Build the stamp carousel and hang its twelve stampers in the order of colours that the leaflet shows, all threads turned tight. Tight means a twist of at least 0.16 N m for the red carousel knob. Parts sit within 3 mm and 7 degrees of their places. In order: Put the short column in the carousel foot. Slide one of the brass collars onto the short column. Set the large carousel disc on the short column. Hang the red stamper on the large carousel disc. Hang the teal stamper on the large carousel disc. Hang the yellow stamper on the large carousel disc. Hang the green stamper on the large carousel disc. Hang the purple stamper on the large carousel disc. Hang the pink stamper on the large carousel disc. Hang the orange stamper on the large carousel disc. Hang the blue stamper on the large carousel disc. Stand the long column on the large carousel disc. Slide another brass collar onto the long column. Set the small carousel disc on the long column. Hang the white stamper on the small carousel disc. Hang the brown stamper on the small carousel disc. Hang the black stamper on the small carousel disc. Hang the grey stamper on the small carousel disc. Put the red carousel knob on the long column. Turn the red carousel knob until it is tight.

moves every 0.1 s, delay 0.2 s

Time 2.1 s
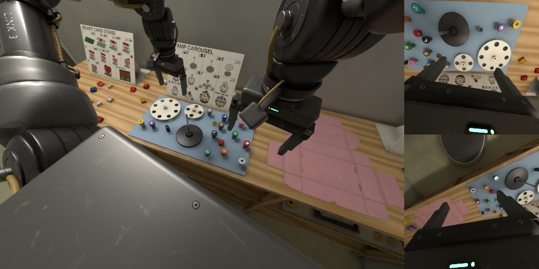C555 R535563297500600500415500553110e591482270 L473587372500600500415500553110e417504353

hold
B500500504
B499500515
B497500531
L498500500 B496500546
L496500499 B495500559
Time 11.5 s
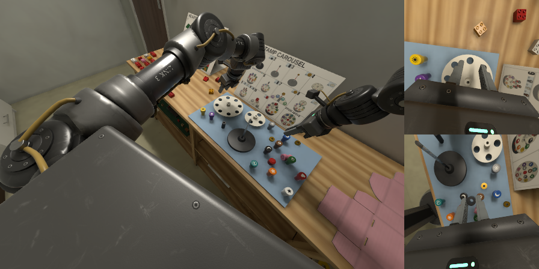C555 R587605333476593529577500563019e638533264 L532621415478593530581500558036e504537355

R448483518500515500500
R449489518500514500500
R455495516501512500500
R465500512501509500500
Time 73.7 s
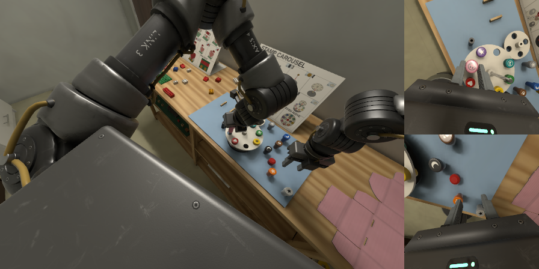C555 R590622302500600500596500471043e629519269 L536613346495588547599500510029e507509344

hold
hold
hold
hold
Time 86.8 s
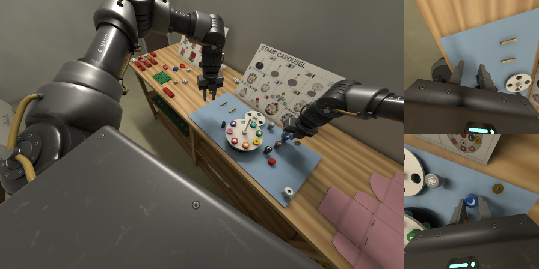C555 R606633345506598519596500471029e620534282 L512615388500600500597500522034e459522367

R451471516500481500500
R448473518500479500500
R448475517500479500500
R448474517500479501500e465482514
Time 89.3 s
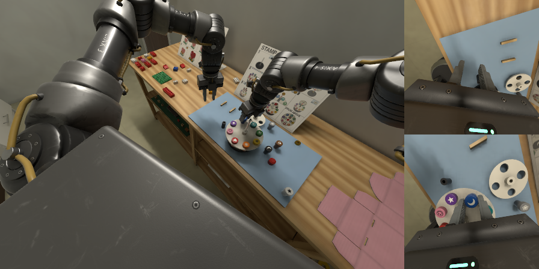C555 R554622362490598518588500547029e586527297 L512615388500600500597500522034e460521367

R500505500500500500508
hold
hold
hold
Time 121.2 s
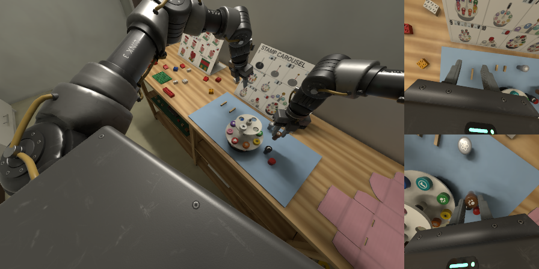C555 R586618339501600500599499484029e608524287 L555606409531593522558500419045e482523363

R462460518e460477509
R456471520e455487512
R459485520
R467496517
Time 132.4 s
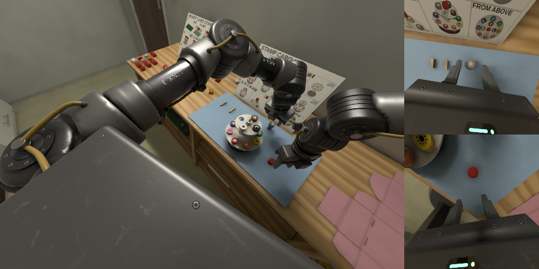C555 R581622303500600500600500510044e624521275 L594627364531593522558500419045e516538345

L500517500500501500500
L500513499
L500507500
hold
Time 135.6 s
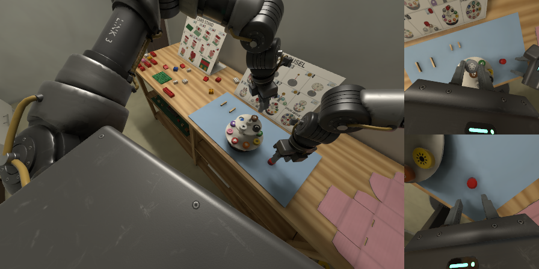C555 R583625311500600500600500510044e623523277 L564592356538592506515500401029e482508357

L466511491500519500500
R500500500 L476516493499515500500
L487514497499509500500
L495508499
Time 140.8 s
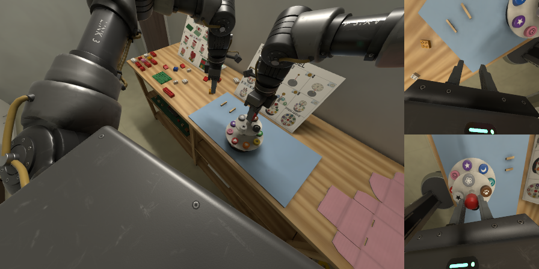C555 R553599345500600500573500568029e582509292 L518601390500600500483500401037e465511363

R501501500
R501503500
R501505499
R500506499
R500506499
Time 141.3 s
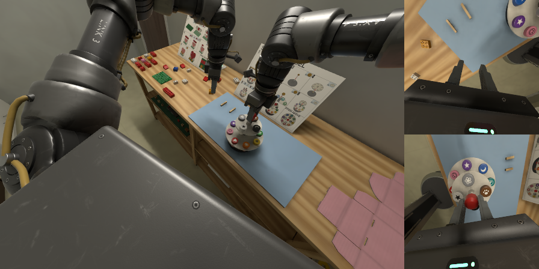C555 R553599345500600500573500568029e582509292 L518601390500600500483500401037e465511363

R500507500
hold
hold
hold
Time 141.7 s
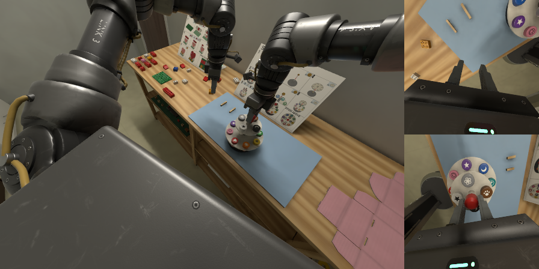C555 R554601345500600500573500568029e583510292 L518601390500600500483500401037e465511363

R500501500500523500492
R500501500500546500500
R500501500500561500500
R500501500500563500500e506513503 L500500500
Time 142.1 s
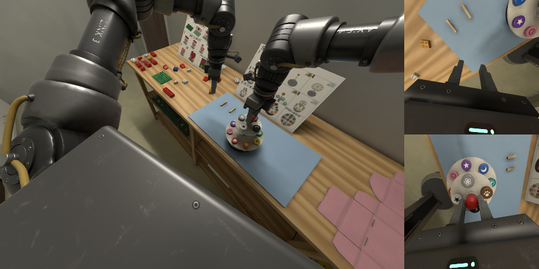C555 R554602345500600500578500562029e583511293 L518601390500600500483500401037e465511363

R501501500500564500500e503507502
R501501500500564500500e501501500
R501501500500564500500e501501500
R501501500500563500500e500500500
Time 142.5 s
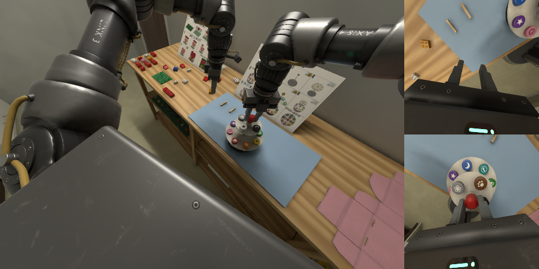C555 R553602345500600500600500497029e585516294 L518601390500600500483500401037e465511363

R501501500500564500500e500502501
R501501500500563500500e499501501
R501501500500563500500e500500500
R501501499500564500500e501501500
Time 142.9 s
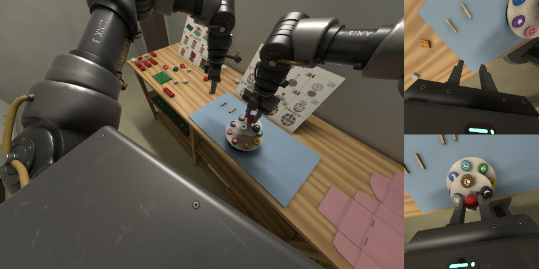C555 R553602345500600500557500418029e585516294 L518601390500600500483500401037e465511363

R501501499500563500500e501501500
R501501499499563500500e499500500
R501501499499563500500e500501500
R501501499500564500500e501501500
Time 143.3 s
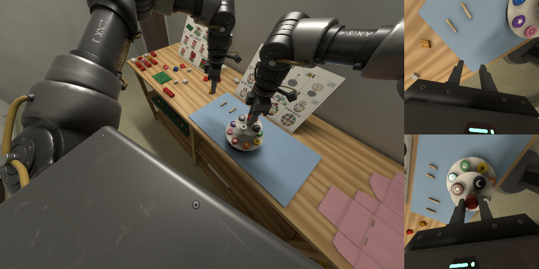C555 R553602345500600500478500402029e585516294 L518601390500600500483500401037e465511363

R501501499500564500500e500499500
R501501499500564500500
R501501499499563500500e501502500
R501501499499559500500
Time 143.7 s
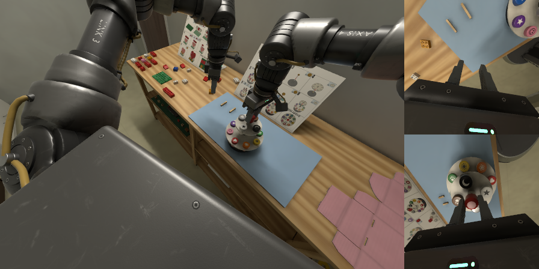C555 R553602345500600500413500451029e585516294 L518601390500600500483500401037e465511363

R501501498500540500500
R501501498500519500500
hold
hold
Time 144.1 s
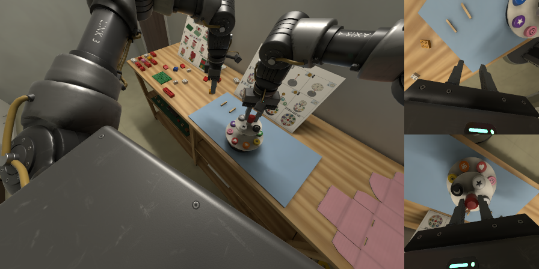C555 R554602345500600500402500521029e586518294 L518601390500600500483500401037e465511363

R501501499500500500510
R501501499499500500508
hold
hold
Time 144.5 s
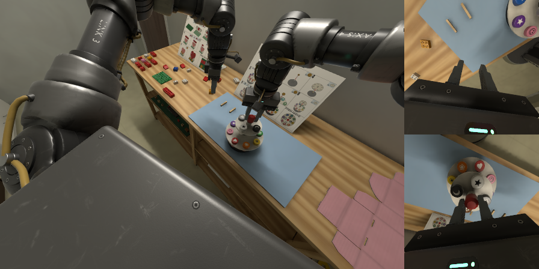C555 R554602345500600500403500525029e586518294 L518601390500600500483500401037e465511363

R500500499500496500500
R499500499500478500500e498491497
R499499500501457500500
R500499500500443500500
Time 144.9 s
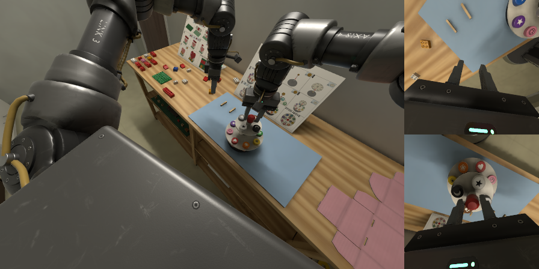C555 R554603345500600499403500524037e586518295 L517601390500600500483500401037e465511363

R500499500500439500500
R500500500500439500500e492485496
R500500500500438501500
R500500499500439500500
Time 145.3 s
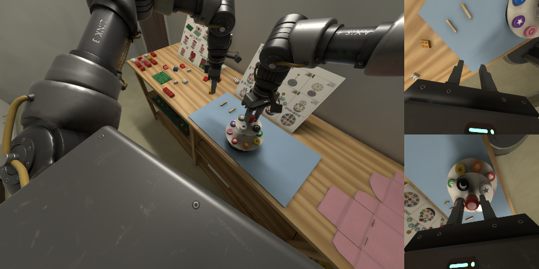C555 R554602345500600500413500452037e584514293 L517601390500600500483500401037e465511363

R500499499500439500500
R500499500500439500500e495492498
R500500500500439501500e498496499
R500500500500439501500e501501500
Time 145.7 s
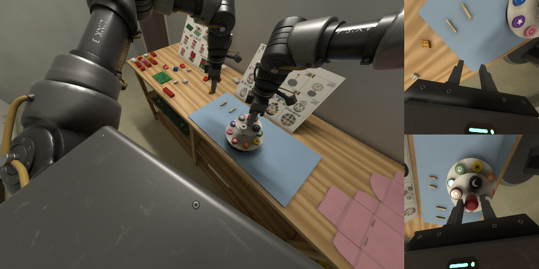C555 R554602345500600500475500403037e581508292 L517600390500600500483500401037e465511363

R500500500501439500500e502501500
R500499500501439500500e501500500
R500500500500439500500e500500500
R500500500500439500500e500501500
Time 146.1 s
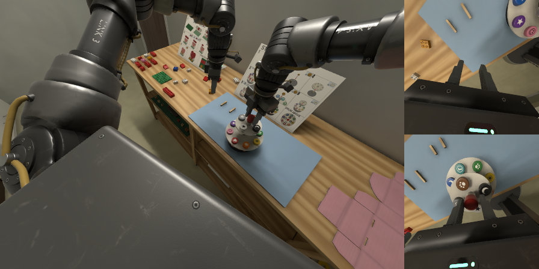C555 R554602345500600500552500415037e580508292 L517601390500600500483500401037e465511363

R500500500500439500500e500501500
R500500500500439500500e500500500
R500500500500439500500e500500500
R500500500500438500500e500500500
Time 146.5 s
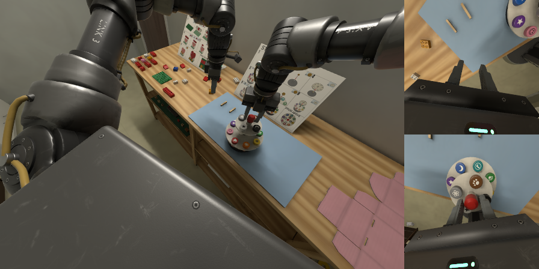C555 R554602345500600500598500478037e580507292 L517601390500600500483500401037e465511363

R500500500500439500500e500498499
R500500500500439500500e500498499
R500499500500439501500e501499499
R500500499500439501500e501501500
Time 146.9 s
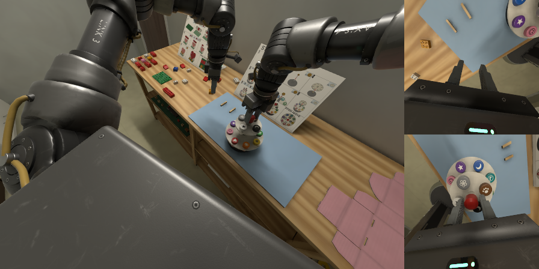C555 R554603345500600500583500555037e580508292 L517601390500600500483500401037e465511363

R500499500500439500500e501500499
R500500500500438500500e500500500
R500500500500443500500e501501500
R500500499500462500500
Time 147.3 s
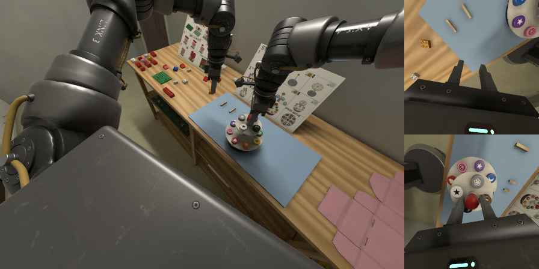C555 R554602345500600500517500598037e580507292 L517601390500600500483500401037e465511363

R500500500500482500500
hold
R500500500500500500487
hold
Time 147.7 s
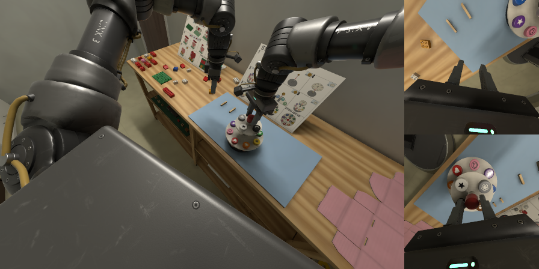C555 R554602345500600500473500596037e580507292 L517601390500600500483500401037e465511363

hold
hold
hold
hold
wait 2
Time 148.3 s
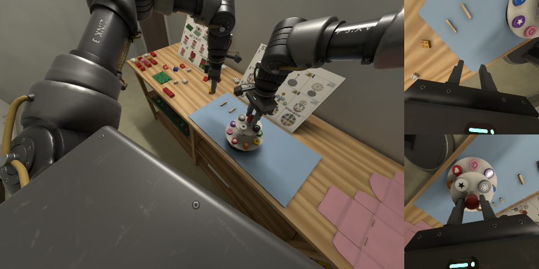C555 R554602345500600500474500596030e580507292 L517601390500600500483500401037e465511363

R500500499500503500491
R500500499500522500500
R500500499500543500500
R500500499500557500500
R500500499500561500500
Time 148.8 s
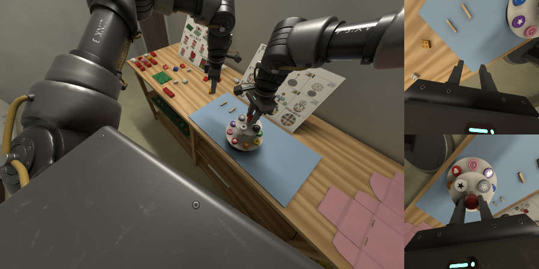C555 R554602345500600500482500598029e580508292 L517601390500600500483500401037e465511363

R500500499500561500500
R500500500500561500500
R500500500500561500500
R500500500500562500500e502506502
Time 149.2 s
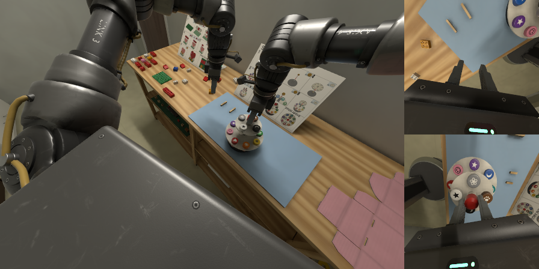C555 R554602345500600500556500583029e584513293 L517601390500600500483500401037e465511363

R500500500500561500500e500500500
R500500500500561500500e499497499
R501500500500561500500
R501500500500561500500e499500501
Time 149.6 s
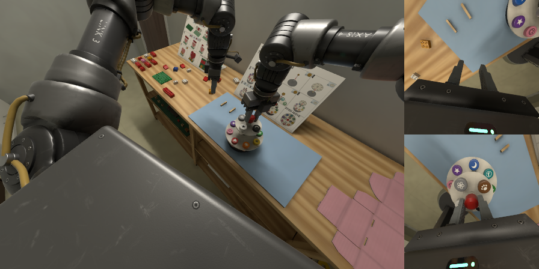C555 R553603345500600500599500517029e585516294 L517601390500600500483500401037e465511363

R501500500500561500500e499498500
R501500500500561500500e499498500
R501500500499561500500e499499500
R501500500499561500500e500501500
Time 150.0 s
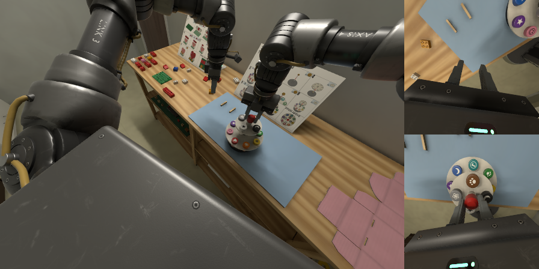C555 R553603345500600500581500441029e585516294 L517601390500600500483500401037e465511363

R501500500500561500500e500500500
R501500499500562500500e501501500
R501500499499561500500e499499500
R501500499499561500500e499499500
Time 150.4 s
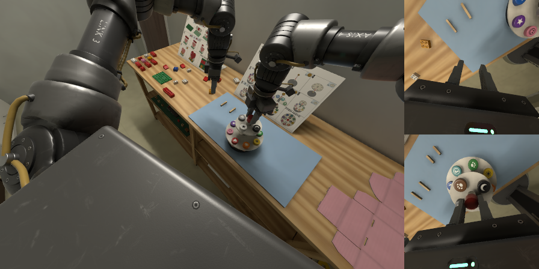C555 R553603345500600500514500401029e586517294 L518601390500600500483500401037e465511363

R501500499499561500500e499499500
R501500499499561500500e500503501
R501500499499561500500e500501500
R501500499499561500500e500501500
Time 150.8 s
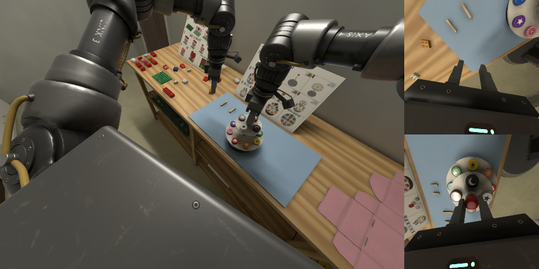C555 R553603345500600500438500421029e586516294 L518601390500600500483500401037e465511363

R501500498499561500500e500500500
R501500498499557500500
R501500498500539500500
R501500498500518500500
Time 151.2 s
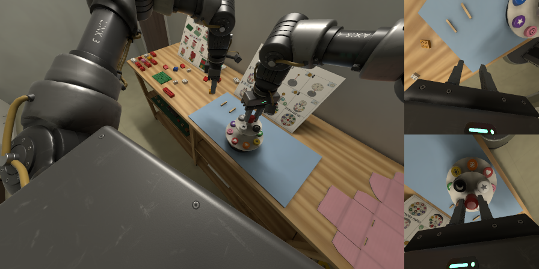C555 R554603345500600500401500490029e585517294 L518601390500600500483500401037e465511363

hold
hold
R500500498499500500510
R500500498499500500509
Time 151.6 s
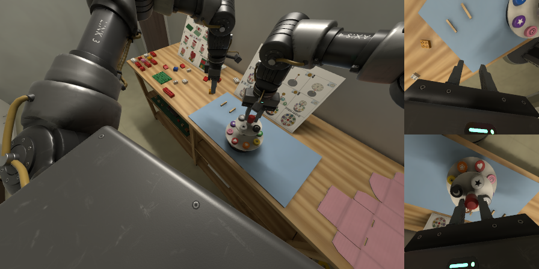C555 R554603345500600500403500525029e586518294 L518601390500600500483500401037e465511362

hold
R500500499500499500500
R500500500500495500500
R500500500500476500500e498493498
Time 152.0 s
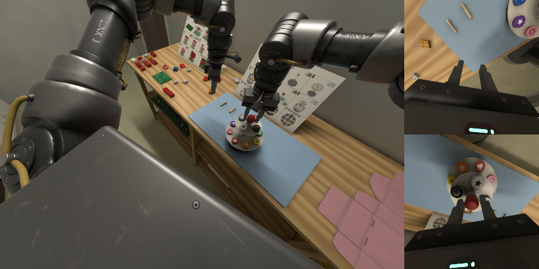C555 R553603345500600500403500525038e586519295 L517601390500600500483500401037e465511363

R500500500500455500500
R500499499500442500500e494484496
R500500499500439500500
R500500500500438501500
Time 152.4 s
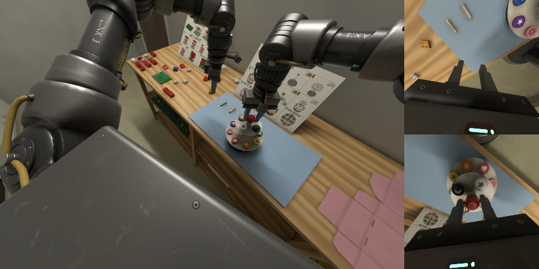C555 R554603345500600500400500497038e585516294 L517601390500600500483500401037e465511363

R500500500500437501500e491484496
R500499500500437500500
R500499500500438500500
R500500499500437500500e496494498
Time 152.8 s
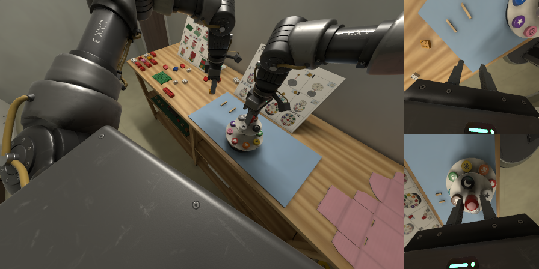C555 R554603345500600500426500432038e583511293 L517601390500600500483500401037e465511363

R500500500500439500500e500499499
R501500500501439500500e503501500
R500500500500437500500e501501500
R500500500500437500500e501501500
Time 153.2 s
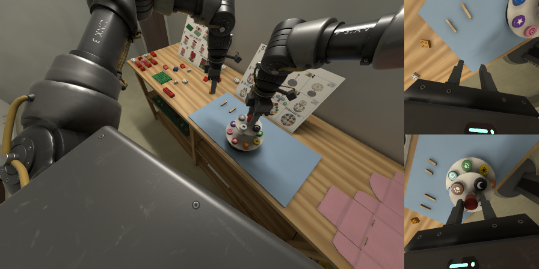C555 R554603345500600500509500400038e580508292 L518601390500600500483500401037e465511363

R499499500500437500500e499499500
R500499500500438500500e501499499
R500500500500438500500e501501500
R500500500500437501500
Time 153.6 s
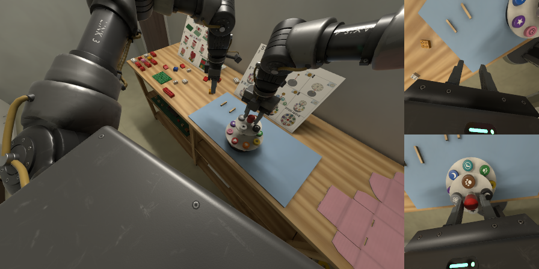C555 R554603345500600500580500439038e580508292 L517601390500600500483500401037e465511363

R500500500500438501500e500499499
R500499499500438500500e501500500
R500500499500438500500e502503501
R501500500500438500500e500499500
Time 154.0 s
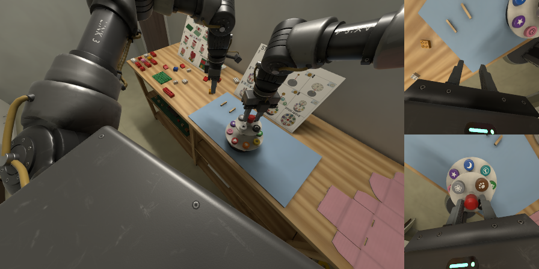C555 R553603345500600500599500517038e580507291 L517601390500600500483500401037e465511363

R500500500500437500500e499499500
R500500500500437500500e500500500
R500500500500438500500e501501500
R500500500500438501500e500499499
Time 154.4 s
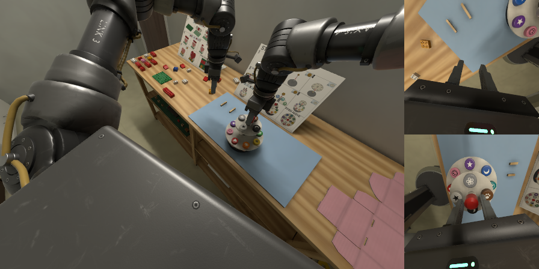C555 R554603345500600500555500584038e580508292 L517601390500600500483500401037e465511363

R500499500500437501500e500498499
R500500500500438500500
R500500500500442500500
R500500499500461500500
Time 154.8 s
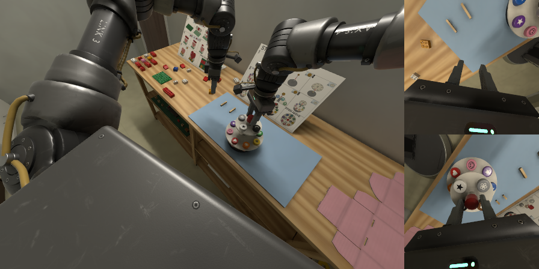C555 R554603345500600500476500597038e580507292 L517601390500600500483500401037e465511363

R500499499500482500500
R500500500500496500500
R500500500500500500486
hold
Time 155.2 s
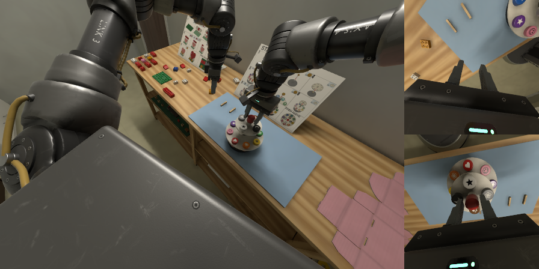C555 R554603345500600500428500570038e578505291 L518601390500600500483500401037e465511363

hold
hold
hold
R501500499500500500491
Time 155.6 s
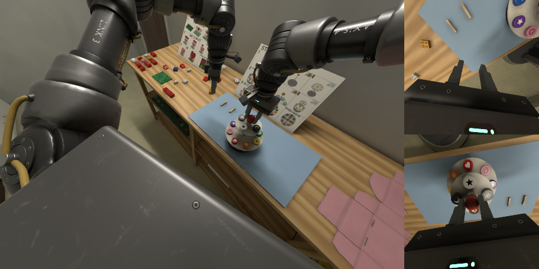C555 R553603345500600500428500570029e578505291 L517601390500600500483500401037e465511363

R501500499500504500500
R501500499500523500500
R501500499500544500500
R501500499500559500500
R501500499500563500500
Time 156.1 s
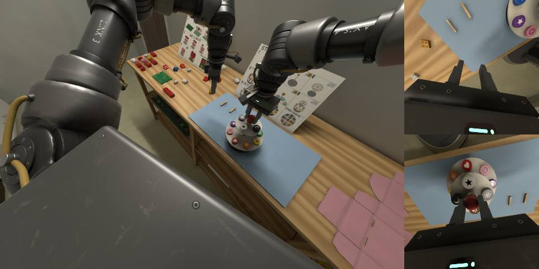C555 R554603345500600500435500576029e578505291 L518601390500600500483500401037e465511363

R501500499500563500500
R501500499500563500500
R501500499500562500500
R501500499500562500500
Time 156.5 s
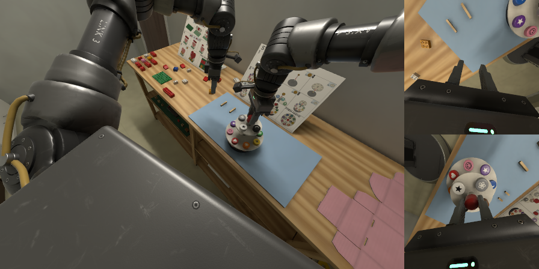C555 R553603345500600500508500600029e582510292 L518601390500600500483500401037e465511363

R501500499500562500500e505512503
R501500499499563500500e502508502
R501500499499562500500e499502501
R501500499500562500500
